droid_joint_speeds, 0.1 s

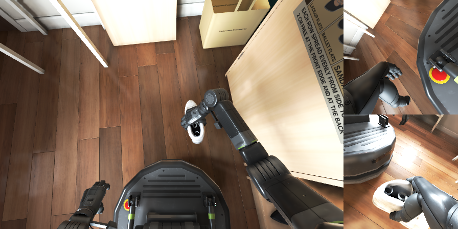R joints 43 12 -29 73 45 -86 -76, 433 -122 123, -21 -24 -95, -21 96 -19, 75, tips 18 4 125, 20 94 125, 4 94 125, -13 93 122, -27 89 109. L joints -41 12 4 122 -1 -34 8, 113 287 170, -33 12 -94, -94 1 34, 63, tips 15 -8 124, 21 -86 125, 4 -86 125, -13 -86 122, -27 -88 110. Torso joints 6. Base. Head 0 46. Camera 317 -2 867, 23 0 -97, 0 -100 0

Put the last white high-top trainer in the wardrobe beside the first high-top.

[0.00, 0.00, 0.00, 0.00, 0.00, 0.00, 0.00, 0.37, 0.000, 0.000, 0.000, 0.000, 0.000, 0.000, 0.000, 0.000, 0.000, 0.000, 0.000, 0.000, 0.000, 0.000, 0.000, 0.00, 0.00, 0.00, 0.00, 0.00, 0.00, 0.00, 0.34, 0.000, 0.000, 0.000, 0.000, 0.000, 0.000, 0.000, 0.000, 0.000, 0.000, 0.000, 0.000, 0.000, 0.000, 0.000, 0.000, -0.193, 0.119, -0.25, 0.00, 0.00]
